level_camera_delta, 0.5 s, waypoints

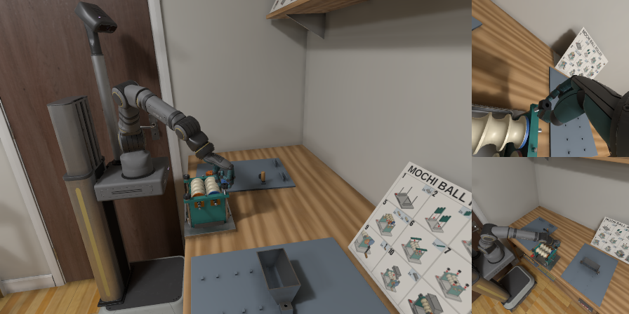R -56 411 804, 0 100 0, 94 0 -34, 11, tips 14 23 104, 14 56 105, 6 38 52. Base. Camera 1391, -2 37 93, 100 5 0

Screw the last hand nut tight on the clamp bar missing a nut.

R499513500500500500489t501513496i501487496m500500500 B500500500
